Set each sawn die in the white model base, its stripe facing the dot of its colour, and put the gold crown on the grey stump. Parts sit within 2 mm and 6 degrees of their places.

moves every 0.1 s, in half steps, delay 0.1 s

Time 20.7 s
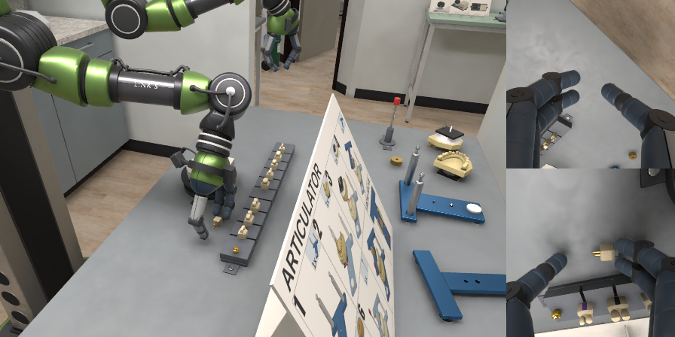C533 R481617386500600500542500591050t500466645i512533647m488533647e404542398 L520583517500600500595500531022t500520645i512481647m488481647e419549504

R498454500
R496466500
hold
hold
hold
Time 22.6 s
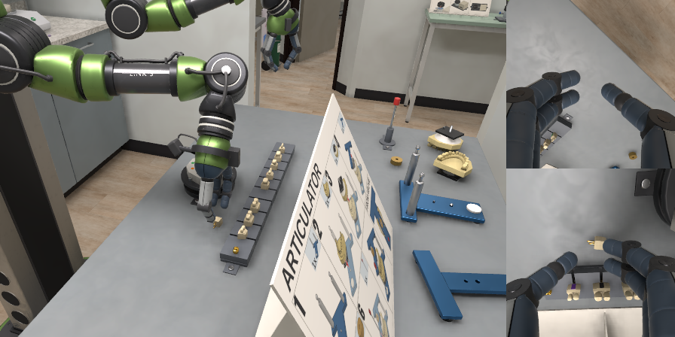C533 R483610387499600500522501597028t500477645i512521646m488521646e402543398 L520583517500600500595500531022t500520645i512481647m488481647e419549504

R501500508500456500500t500511497i500491498m500491498
R503500508500456500500t500516494i500487496m500487496
R503500508500456502500t500499501i500499500m500499500
R503500508500454502500t500504499i500496499m500496499
R503498508500454500500t500490505i500507503m500507503
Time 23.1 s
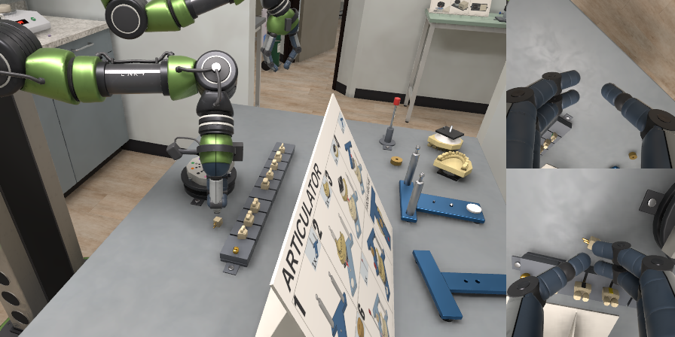C533 R484610389498600499488501599007t500488643i512512644m488512644e397546399 L520583517500600500595500531022t500520645i512481647m488481647e419549504

R503500508500454500500
R501500506500456500500
R501500506500456500500i500503501m500503501
R503498508500456500500
R503500508500454502500
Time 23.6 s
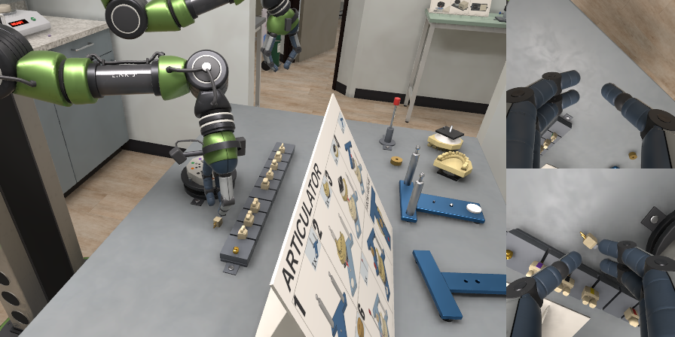C533 R485611391497600498458500591018t500482645i512517646m488517646e393547399 L520583517500600500595500531022t500520645i512481647m488481647e419549504

R503500508500454502500
R503498506500458500500
R502498504500470500500
hold
hold
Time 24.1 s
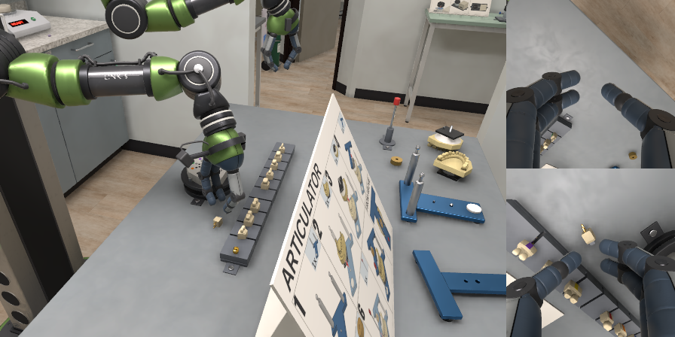C533 R485611392497600497437500577019t500482646i512517646m488517646e390548399 L520583517500600500595500531022t500520645i512481647m488481647e419549504

hold
R496500500
hold
R496510500
R496526500
R494538497
R494542497
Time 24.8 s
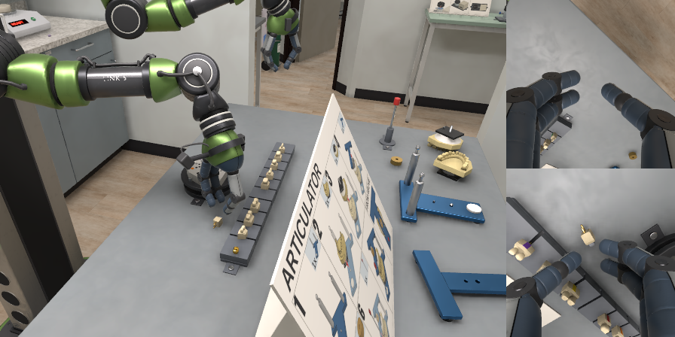C533 R485612392497600497436500576019t500482646i512517646m488517646e390548399 L520583517500600500595500531022t500520645i512481647m488481647e419549504

R496536498
R496526498
R498516500
hold
hold
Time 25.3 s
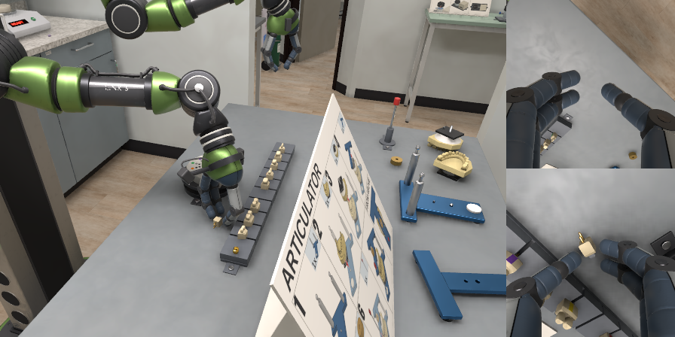C533 R485619392497600497436500577019t500482646i512517646m488517646e390548399 L520583517500600500595500531022t500520645i512481647m488481647e419549504

hold
Rt500505500i500495500m500495500
hold
Rt500505500i500495500
Rt500505500i500495500m500495500
Rt500505500i500495500m500495500
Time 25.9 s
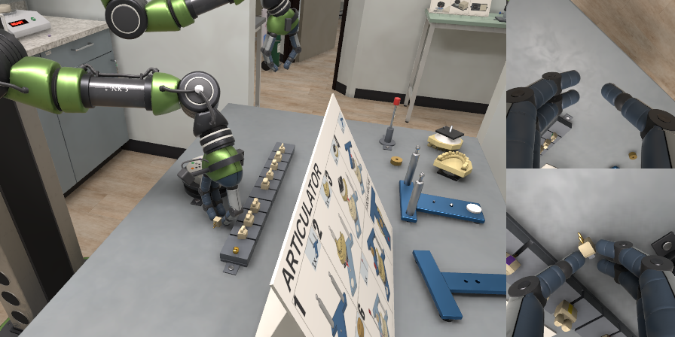C533 R485619392497600497436500577010t500486646i512513647m488513647e390548399 L520583517500600500595500531022t500520645i512481647m488481647e419549504

Rt500501500i500499500m500495500
Rm500495500
Ri500500499m500495500
Rt500504498i500496498m500499499
Rt500507497i500493498m500498498
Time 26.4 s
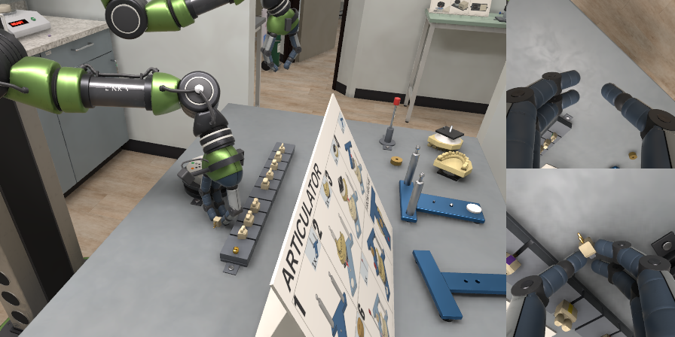C533 R485619392497600497436500577005t500487646i512513647m488507647e390548399 L520583517500600500595500531022t500520645i512481647m488481647e419549504

R498496498
R498490498t500506498
R498478498t500505499
R496466500i500492497
R496452500t500504499
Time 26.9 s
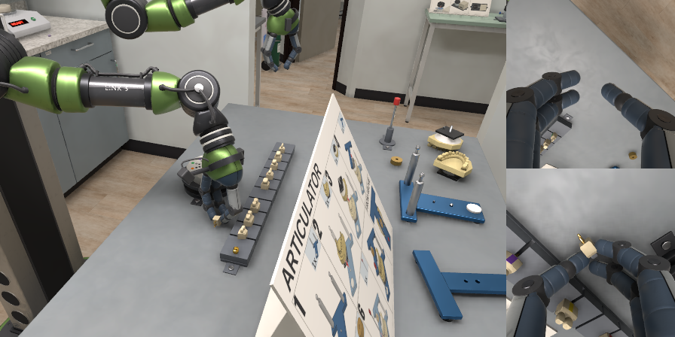C533 R485618392497600497436500577002t500490645i512513647m488505645e390548399 L520583517500600500595500531022t500520645i512481647m488481647e419549504

R498442500
R498446500
R498462500
hold
hold
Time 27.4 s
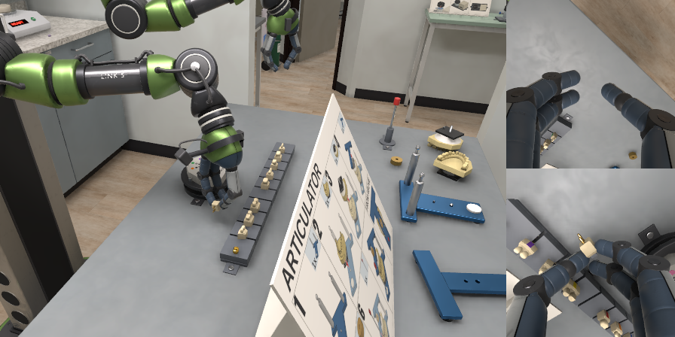C533 R485609392497600497436500577002t500490645i512513647m488505645e389548399 L520583517500600500595500531022t500520645i512481647m488481647e419549504

hold
hold
R498482500503500494500
R498466502503500488500
R499452512504502482500
R500448522506504479500
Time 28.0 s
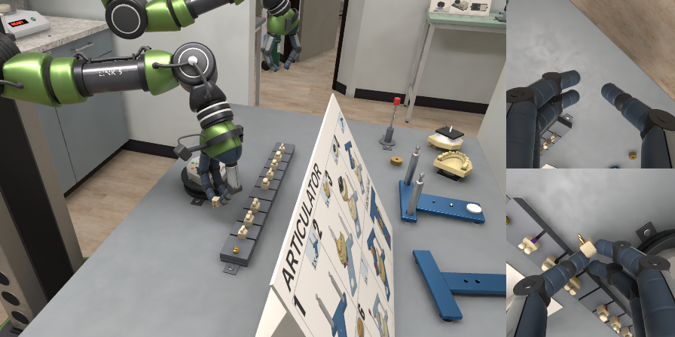C533 R485606392499600498436501577002t500490645i512513647m488505645e388549398 L520583517500600500595500531022t500520645i512481647m488481647e419549504

R501460524508514479500
R500474520514526481500
R500488516516536482500
R501494512518540482500
R499496512518542482500
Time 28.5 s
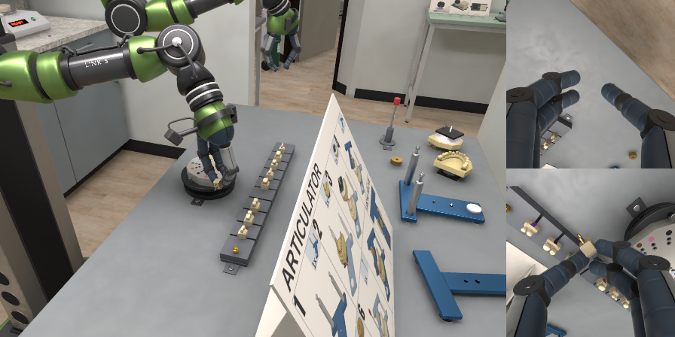C533 R486599397515599505448504585002t500490645i512513647m488505645e382550398 L520583517500600500595500531022t500520645i512481647m488481647e420549504

R499496512518542482500
R497496512518542482500
R498496514518542482500
R498498514516542482500
R498498514516542482500
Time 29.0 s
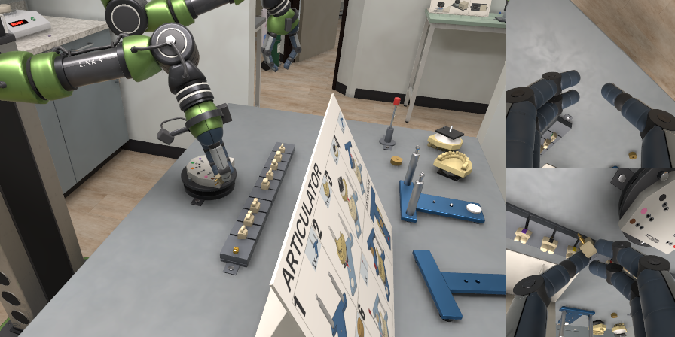C533 R486598399528595510472498596002t500490645i512513647m488505645e380551398 L520583517500600500595500531022t500520645i512481647m488481647e420549504

R498500514514540481500
R498498514514542481500
R498500516514542481500
R498498516514542479500
R498500518512542479500
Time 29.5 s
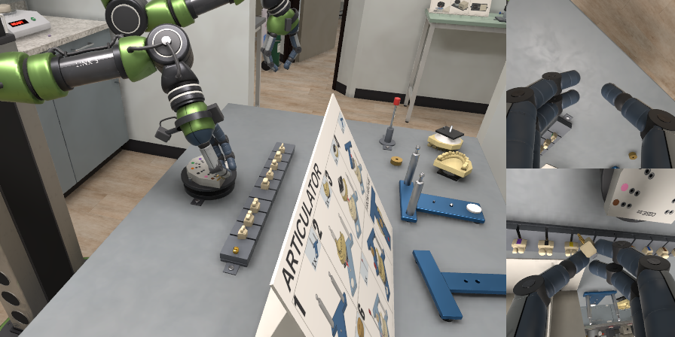C533 R487598402543590509500489599002t500490645i512513647m488505645e378551399 L520583517500600500595500531022t500520645i512481647m488481647e420549504

R498500516512542479500
R500500518510542479500
R500500518510542479500
R500500518508542479500
R500500518508542479500
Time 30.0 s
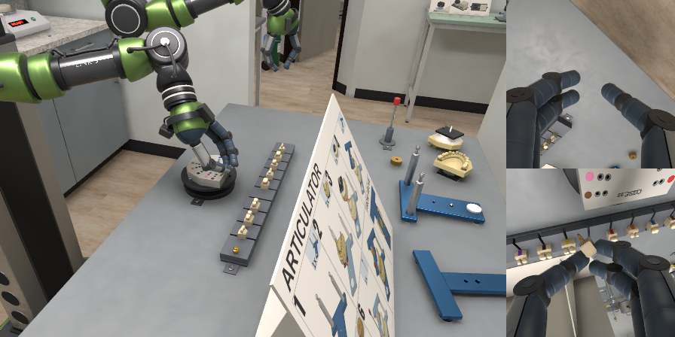C533 R488598406559581500529478593002t500490645i512513647m488505645e376551400 L520583517500600500595500531022t500520645i512481647m488481647e420549504

R500502520506542479500
R500504520506542479500
R500510520504534484500
R502514520501522492500
R500512514
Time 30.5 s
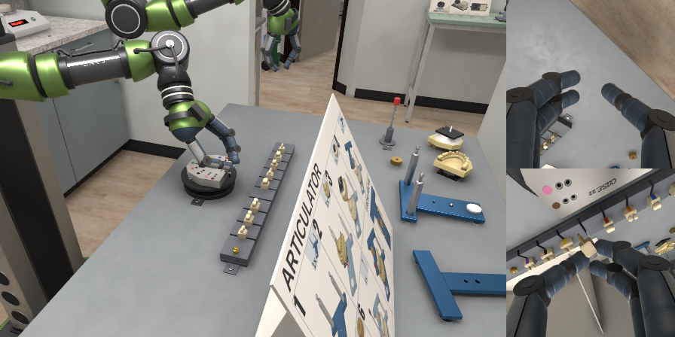C533 R488599409567573487549470582002t500490645i512513647m488505645e378551402 L520583517500600500595500531022t500520645i512481647m488481647e420549504

hold
R498502502500502500500
hold
R496498500
hold
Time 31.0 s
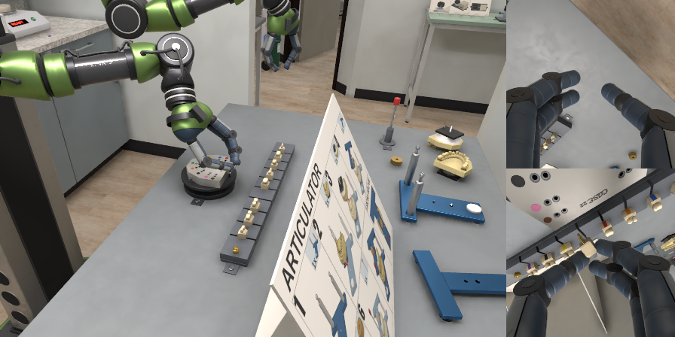C533 R489601411567572483553469579002t500490645i512513647m488505645e380551403 L520583517500600500595500531022t500520645i512481647m488481647e420549504

R498500500t500503499i500491496
R496506500
R496512500
R496514500498500500500
R496514500
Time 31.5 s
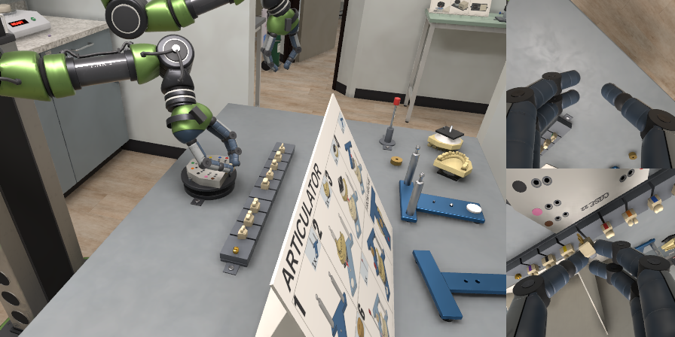C533 R488602412567572483553469579002t500489646i512512647m488505645e380551403 L520583517500600500595500531022t500520645i512481647m488481647e420549504

R496514500
R494514499
R492510501
R488506503
R488504503
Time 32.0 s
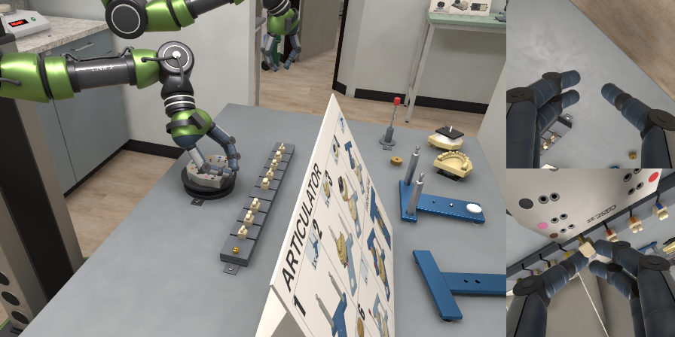C533 R488605412567572483553470580002t500489646i512512647m488505645e380551403 L520583517500600500595500531022t500520645i512481647m488481647e420549504

R488500503
R488500501
R486500502
R486500502t500505498i500493497
R484498502
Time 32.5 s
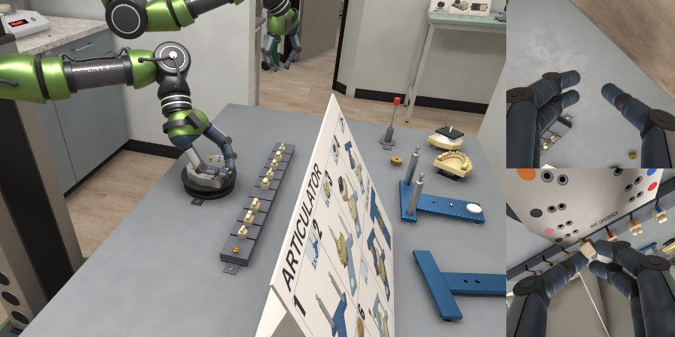C533 R486605412567572483553470580002t500489646i512512647m488505645e378551403 L520583517500600500595500531022t500520645i512481647m488481647e420549504

R484498502
R484500502
R488500503
R490500501
R492498499
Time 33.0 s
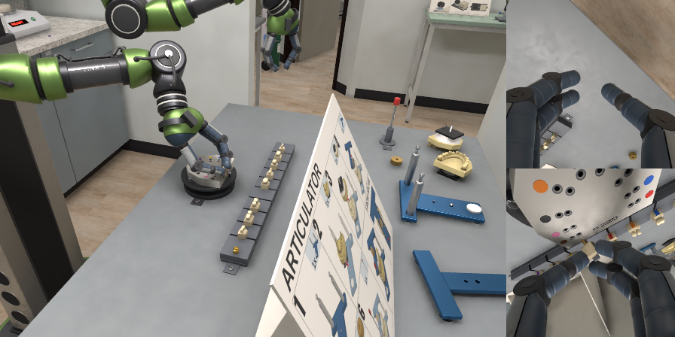C533 R484604413567572483552470580001t500490645i512513647m488504644e377551403 L520583517500600500595500531022t500520645i512481647m488481647e420549504

R496494498
R498492498
hold
hold
hold
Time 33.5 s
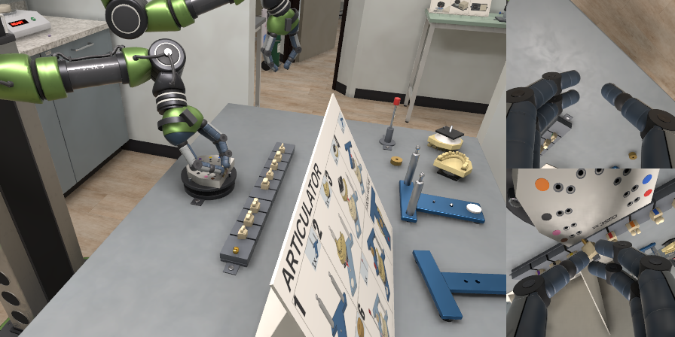C533 R484604413567572483553470580001t500490645i512513647m488504644e376551402 L520583517500600500595500531022t500520645i512481647m488481647e420549504

hold
hold
R502498496
R507500495
R511502495
R511504495
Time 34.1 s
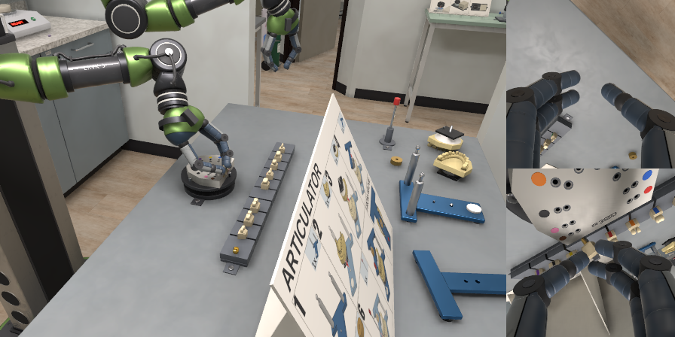C533 R485604413567572483553470580001t500490645i512513647m488504644e377551403 L520583517500600500595500531022t500520645i512481647m488481647e420549504

R506508497
R500510498
R494508499
R492504501
R488502503
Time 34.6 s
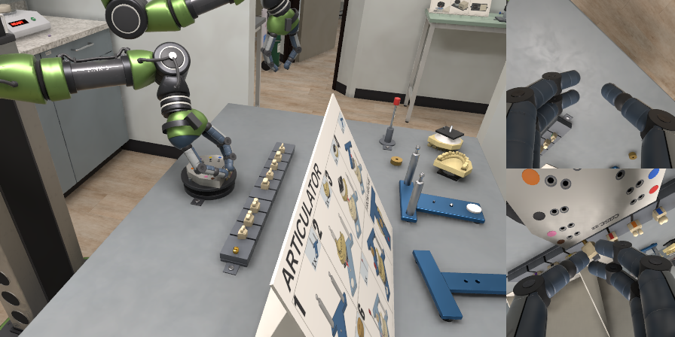C533 R486605412567572483553470580001t500490645i512513647m488504644e378551403 L520583517500600500595500531022t500520645i512481647m488481647e420549504

R488500503
hold
R492498499
Rt500502499m500502501
R496498500i500493498
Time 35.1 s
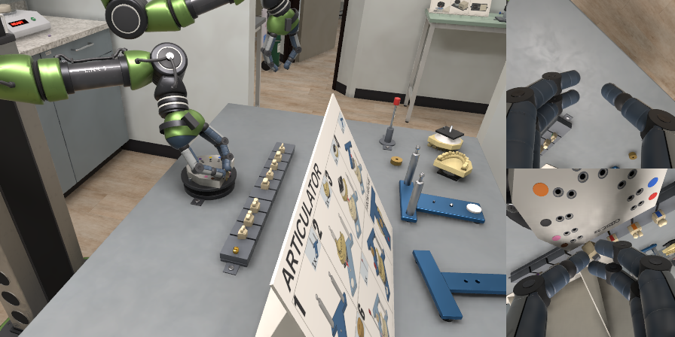C533 R484605413567572483553470580001t500490645i512513647m488504644e377551403 L520583517500600500595500531022t500520645i512481647m488481647e420549504

hold
Ri500492497
R496498500
R492498499
R492498501
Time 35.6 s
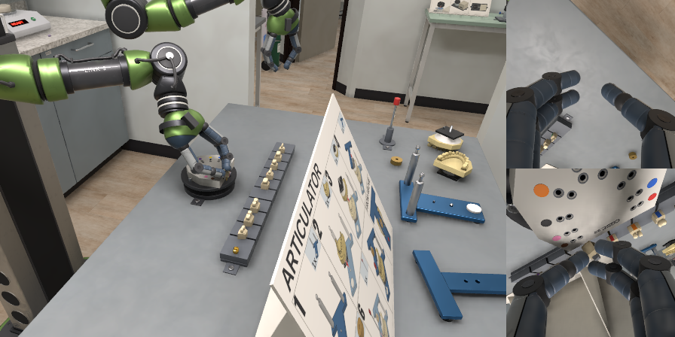C533 R484605413567572483553470580001t500490645i512513647m488504644e377551403 L520583517500600500595500531022t500520645i512481647m488481647e420549504

hold
R496498500
R498494498
R500490498t500503499i500492497
R500486498
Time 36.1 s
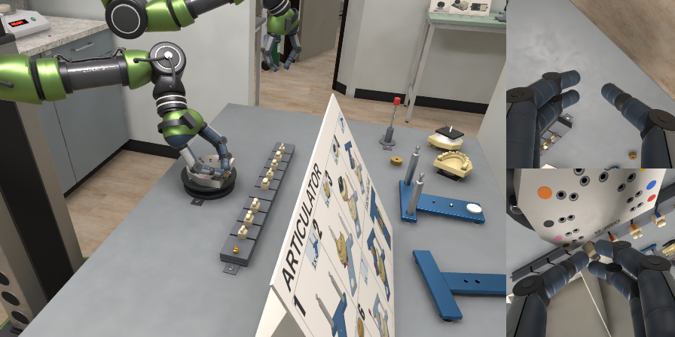C533 R484605413567572483553470580001t500490645i512512647m488504644e376551402 L520583517500600500595500531022t500520645i512481647m488481647e420549504

R500482498
R500482498
R498484498
R498488498
hold
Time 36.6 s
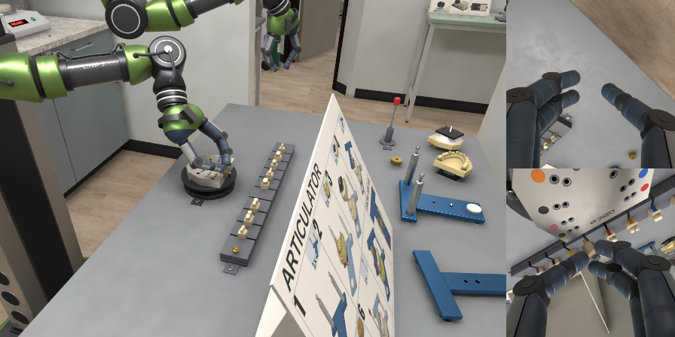C533 R484602413567572483553470580001t500490645i512512647m488504644e376551402 L520583517500600500595500531022t500520645i512481647m488481647e420549504

Rm500501501
hold
hold
R494490501505504494500m500501500
R490482503509510491500t500504499
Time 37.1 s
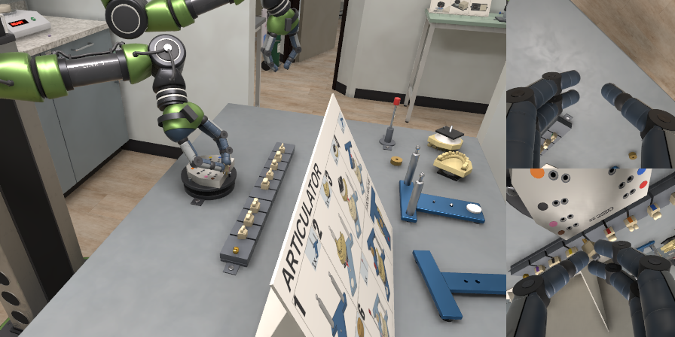C533 R484601413567572483553469579001t500490645i512512647m488504645e376551402 L520583517500600500595500531022t500520645i512481647m488481647e420549504

R487482505516520486500
R489488505522528484500i500492497
R489494505524534483500
R491496505526538483500
R491496505526540485500
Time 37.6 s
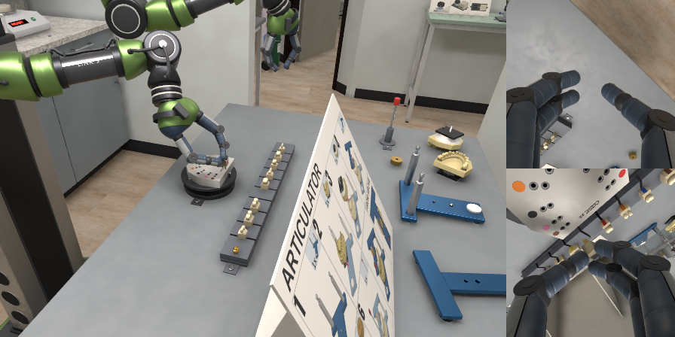C533 R482599414571567479562453563001t500490646i512512647m488504644e374552402 L520583517500600500595500531022t500520645i512481647m488481647e420549504

R492496503526542485500
R492496503524542486500
R492498503523542488500
R493498505523542488500
R493496505523544490500
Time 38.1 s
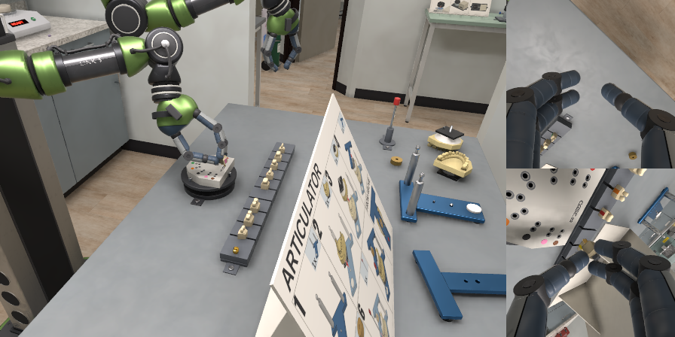C533 R481598415570564470571440537001t500490646i512512647m488504644e375551402 L520583517500600500595500531022t500520645i512481647m488481647e420549504

R493496505521544490500
R493496505521546492500
R491496505521546494500
R492496503519546494500
R494496503519546496500
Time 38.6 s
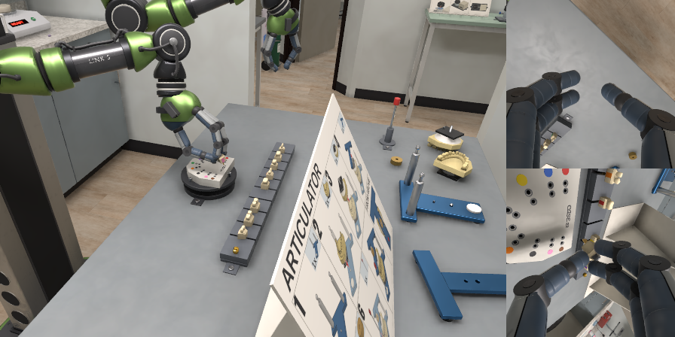C533 R480598416563566459574432504001t500490646i512512647m488504644e379551404 L520583517500600500595500531022t500520645i512481647m488481647e420549504

R494496503516546498500
R494496503516548500500
R494494503516548500500
R496496504514548502500
R496494504514548504500
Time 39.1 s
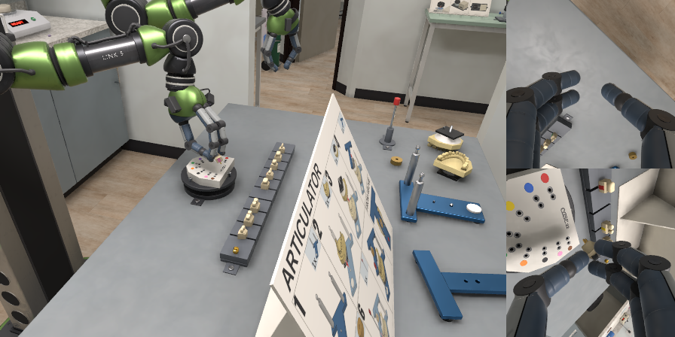C533 R479598416548570448569433473001t500490646i512512647m488504644e384549406 L520583517500600500595500531022t500520645i512481647m488481647e420549504

R496496504511548505500
R496496504511548507500
R496496504509548509500
R496494504507548511500
R496496504505548513500
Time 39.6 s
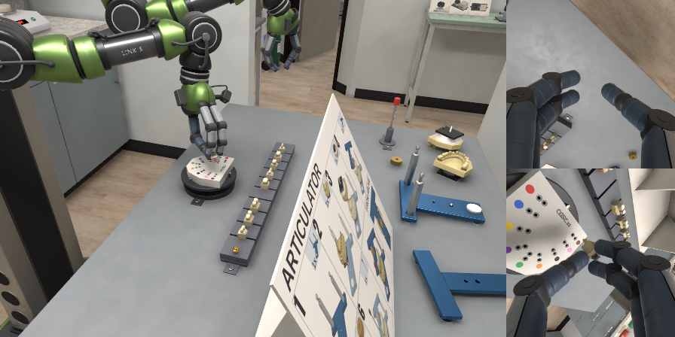C533 R478597417526576441558438446001t500490646i512512647m488504644e392546408 L520583517500600500595500531022t500520645i512481647m488481647e420549504

R496496504504548517500
R496496504502546520500
R498496502499544524500
R498498502495536530500
R500498500490526533500
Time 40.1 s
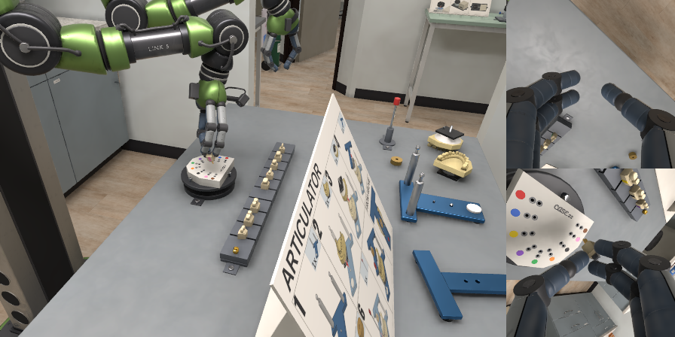C533 R477597418496578438545446429001t500490646i512512647m488504644e404541411 L520583517500600500595500531022t500520645i512481647m488481647e419549504

R500498502488516539500
R500498500486508541500
R498498500491502531500
hold
R496496498499500508500
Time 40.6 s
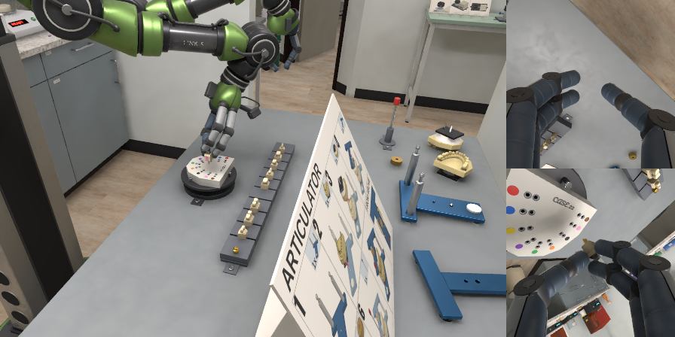C533 R477597418472568433551451429001t500490646i512512647m488504644e422527416 L520583517500600500595500531022t500520645i512481647m488481647e419549504

R496496498500500502500
R496496498
hold
hold
R498500500
R498508500e506504501 L498506498e502508500
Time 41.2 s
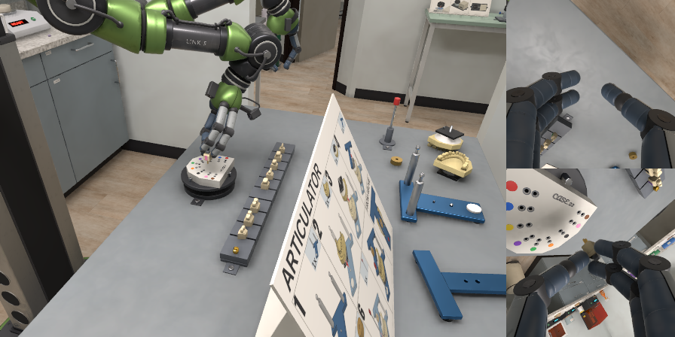C533 R477597418470567432552452429001t500490646i512512647m488504644e424525417 L520583517500600500595500531022t500520645i512481647m488481647e419549504

R496520500e504518500 L498520498e502522500
R496530498e504528500 L496530498e502532500
R496528498e504528500 L496528498e502530500
hold
hold
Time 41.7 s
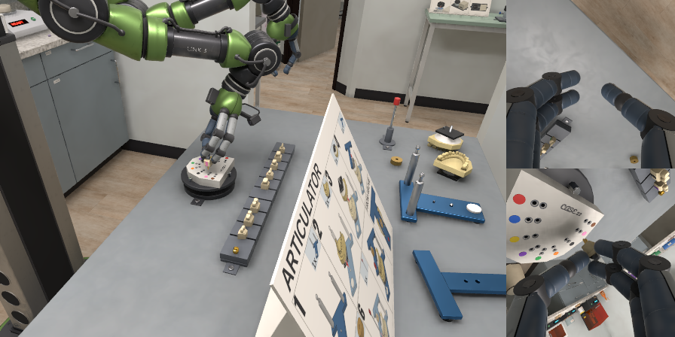C533 R477601418470567432552452429001t500490646i512512647m488504644e424530417 L520587517500600500595500531022t500520645i512481647m488481647e419554504

hold
Ri500493498m500499500
hold
L498498500
hold
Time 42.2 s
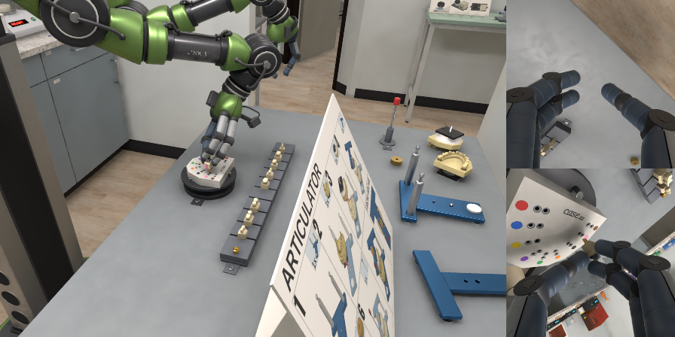C533 R477602418470567432552452429001t500490646i512512647m488503644e424530417 L520588517500600500595500531022t500520645i512481647m488481647e419554504

R498500498502502500500m500502501
R496502498504502500500
R496506496504502500500
R496508496
R496508498
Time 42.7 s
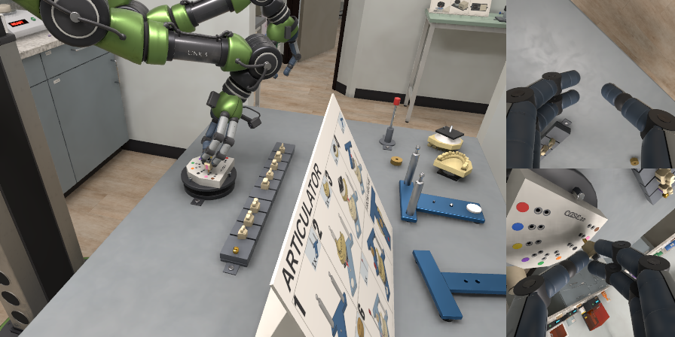C533 R477603418469568434551453428001t500490646i512512647m488504645e424530417 L520588517500600500595500531022t500520645i512481647m488481647e419554504

R498508500
R496510500
R496510498
R496508498
R496506498
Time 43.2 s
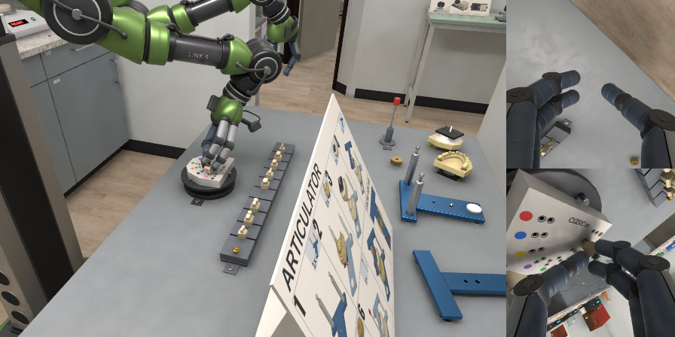C533 R477605418469568434551453428001t500490646i512512647m488504645e425529417 L520588517500600500595500531022t500520645i512481647m488481647e419554504

hold
hold
Rm500501500
hold
hold
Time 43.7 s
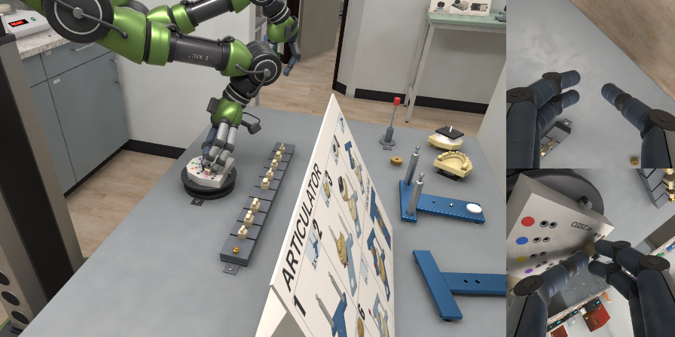C533 R477606418469569434551453428001t500490646i512512647m488504645e426529417 L520588517500600500595500531022t500520645i512481647m488481647e419554504

hold
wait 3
Rt500502499i500495498m500499500
Rt500501500i500499500m500499500
Rt500499500i500501500m500501500
Rt500497500i500503500m500503500
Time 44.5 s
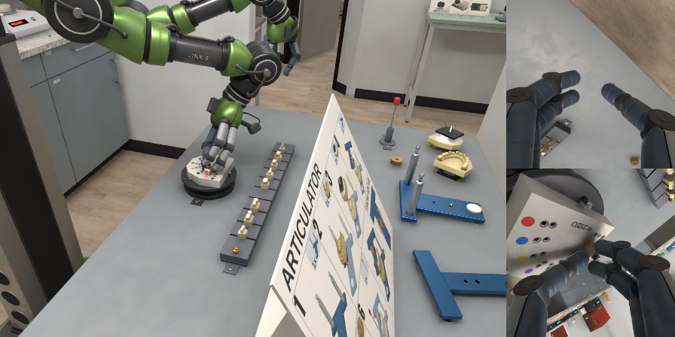C533 R477606418469569434551453428002t500489646i512513647m488503644e426529417 L520588517500600500595500531022t500520645i512481647m488481647e419554504

Rt500496500i500504500m500505500
Rt500496500m500505501
hold
Rt500497500i500500499m500502500
Rt500494500i500501499m500505500
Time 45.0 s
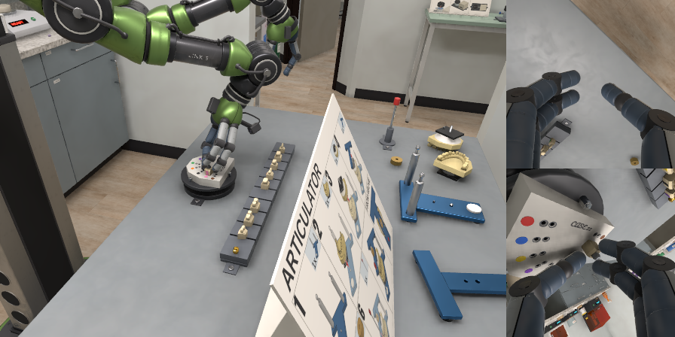C533 R477606418469569434551453428009t500486645i512517648m488508645e426529417 L520588517500600500595500531022t500520645i512481647m488481647e419554504

R498496498t500493500i500500499m500506501
R500492500t500491501i500502500m500508502
R501486506t500492501
R504482515t500492501i500502500m500505501
R506476521i500502500m500504500
